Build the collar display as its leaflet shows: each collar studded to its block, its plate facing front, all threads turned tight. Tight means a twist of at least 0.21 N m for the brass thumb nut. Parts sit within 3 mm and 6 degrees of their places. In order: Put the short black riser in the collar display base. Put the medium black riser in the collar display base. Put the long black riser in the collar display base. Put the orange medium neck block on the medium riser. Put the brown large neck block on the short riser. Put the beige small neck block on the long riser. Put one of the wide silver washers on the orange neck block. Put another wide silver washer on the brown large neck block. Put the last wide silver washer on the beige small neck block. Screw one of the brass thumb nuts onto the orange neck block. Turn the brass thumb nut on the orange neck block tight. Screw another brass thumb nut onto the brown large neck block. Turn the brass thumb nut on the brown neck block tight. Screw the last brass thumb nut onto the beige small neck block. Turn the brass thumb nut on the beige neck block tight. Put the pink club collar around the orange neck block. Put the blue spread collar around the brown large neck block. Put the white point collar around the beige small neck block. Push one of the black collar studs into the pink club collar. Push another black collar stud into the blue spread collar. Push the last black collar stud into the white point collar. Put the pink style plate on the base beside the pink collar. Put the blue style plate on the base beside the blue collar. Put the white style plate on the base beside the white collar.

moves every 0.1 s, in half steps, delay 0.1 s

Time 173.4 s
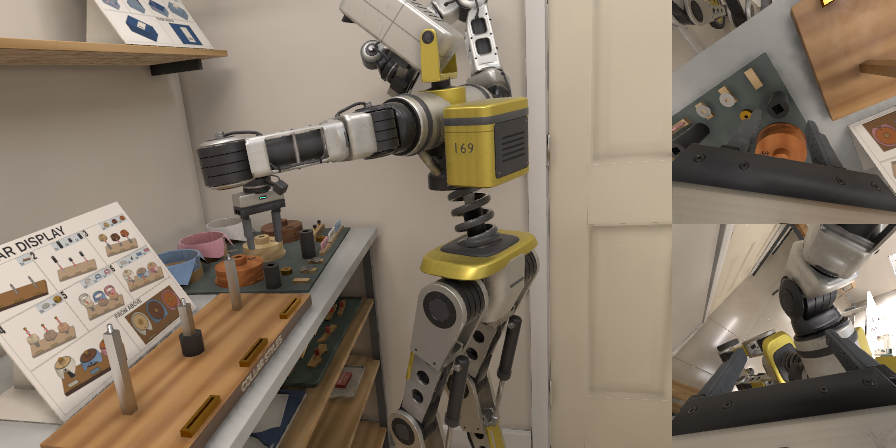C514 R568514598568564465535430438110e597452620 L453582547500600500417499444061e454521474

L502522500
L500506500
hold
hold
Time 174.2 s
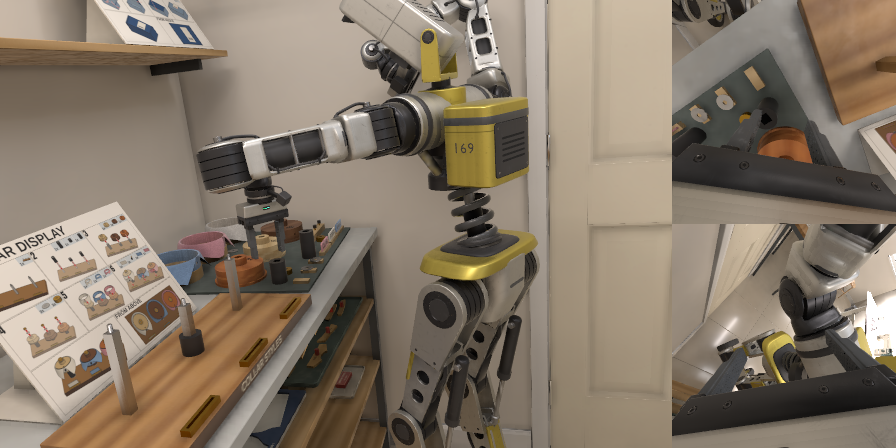C514 R568514598568564465535430438110e597452620 L453589548499600500417500444061e452523477

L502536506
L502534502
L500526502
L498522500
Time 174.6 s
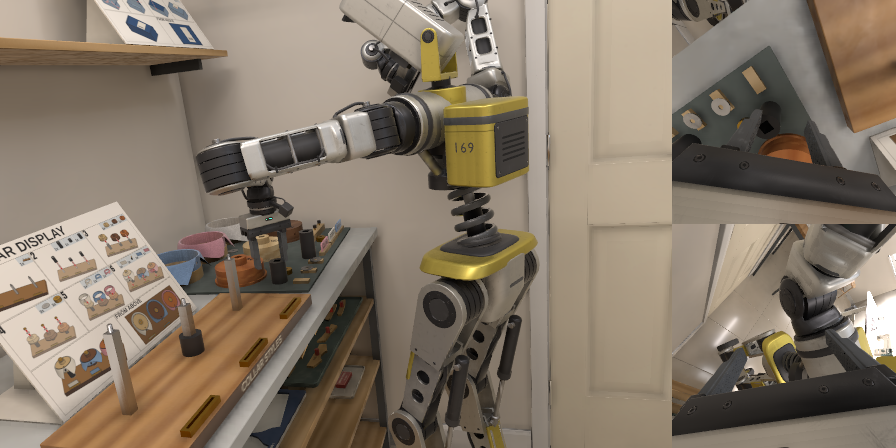C514 R568514597568565465535430438110e597452620 L454594549500600501417501444060e451524479

L498522500498500502460
L498522498498498502460
L487522491494496504460
L485522491494498502479
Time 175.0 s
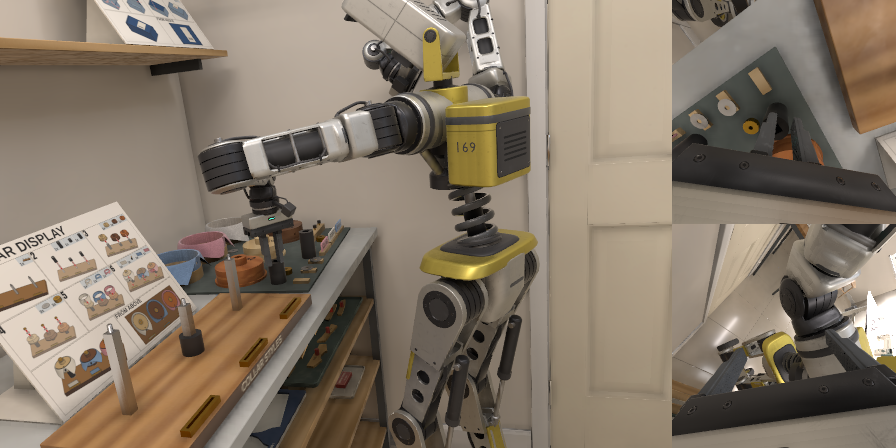C514 R569514598568565465535430438110e597452620 L455594551501600502417503444022e452524479

hold
hold
L490522495
L488502493
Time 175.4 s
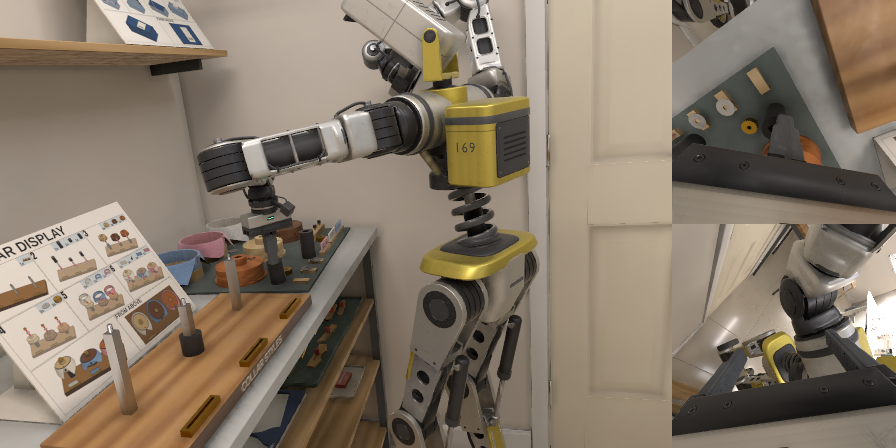C514 R569514598568565465535430438110e597452620 L455594550501600501417502444000e451524479

L483478487
L470448474500500502500
L457424456500504502500
L453418445
